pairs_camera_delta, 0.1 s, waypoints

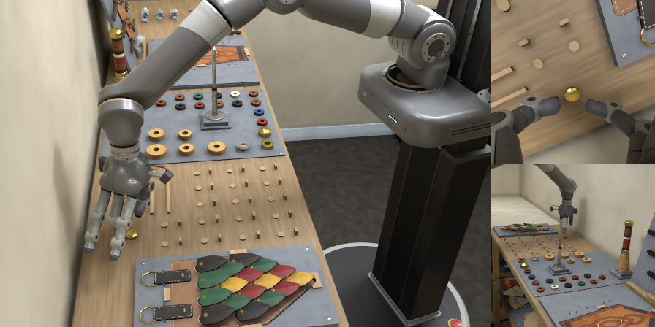R -252 128 1204, -3 85 53, -34 49 -80, 33, tips 0 -29 158, 30 125 157, 0 27 160, -30 124 157. Base. Camera 861, 2 -81 -59

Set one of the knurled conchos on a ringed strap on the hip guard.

position x=-8 y=+1 z=+4 rotation rx=+1.1 ry=-5.5 rz=-3.6 grip=+1 thumb thumb_x=+0 thumb_y=+0 thumb_z=+0 index index_x=+0 index_y=+1 index_z=+0 middle middle_x=+0 middle_y=+0 middle_z=+0 ring ring_x=+0 ring_y=+0 ring_z=+0 | base forward=+0 left=+0 turn_left=+0.0
